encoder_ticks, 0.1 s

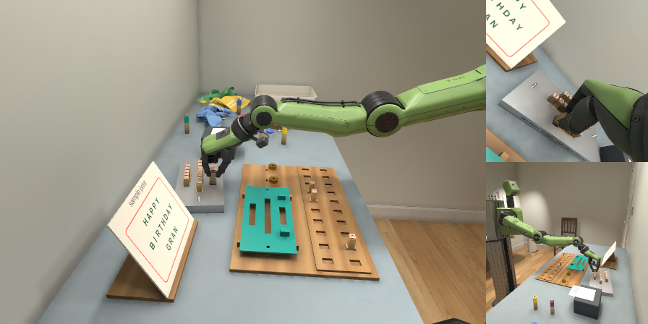R joints 63 20 30 -50 -5, 756 -429 57, 6 -24 -97, 97 -22 12, 2, tips 16 34 124, 16 57 126, 6 45 64, -10 42 56. Torso joints 616. Base. Camera 922 394 482, -26 -87 -42, -96 28 3
2768,2275,2392,1474,1990,2,16,34,124,16,57,126,6,45,64,-10,42,56,616,0,0,2048

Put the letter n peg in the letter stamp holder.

2764,2275,2397,1477,1991,0,18,49,119,19,41,120,6,45,64,-10,42,55,616,0,0,2048
